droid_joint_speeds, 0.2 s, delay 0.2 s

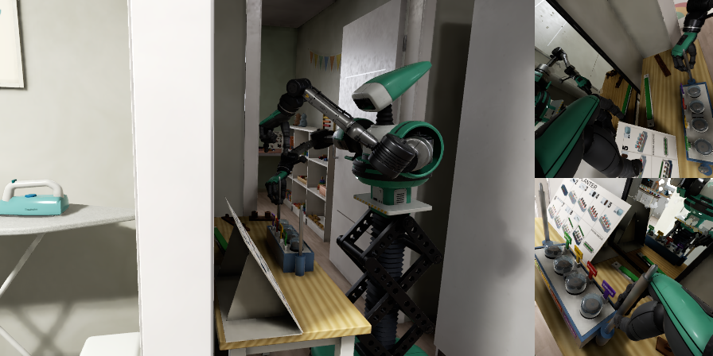R joints 62 85 -75 132 73 -35 29, 394 -174 168, -6 30 -95, 90 44 8, 5, tips 15 37 124, 24 57 125, 6 57 125, -10 42 56, -22 42 51. L joints 91 46 -54 92 98 -88 -13, 505 147 423, 0 0 -100, -50 87 0, 48, tips 15 -4 124, 15 -90 125, 6 -44 74, -10 -41 66, -22 -40 60. Torso joints 290. Base. Camera 826 1310 549, -24 -95 -18, -97 24 3

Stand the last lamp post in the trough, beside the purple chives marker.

[-0.02, 0.02, -0.01, 0.02, -0.05, 0.04, 0.02, 1.00, 0.000, 0.009, -0.004, -0.002, -0.008, -0.005, 0.000, -0.008, -0.005, 0.000, 0.000, 0.000, 0.000, 0.000, 0.000, 0.00, 0.00, 0.00, 0.00, 0.00, 0.00, 0.00, 0.50, 0.000, 0.000, 0.000, 0.000, 0.000, 0.000, 0.000, 0.000, 0.000, 0.000, 0.000, 0.000, 0.000, 0.000, 0.000, 0.000, 0.000, 0.000, 0.00]
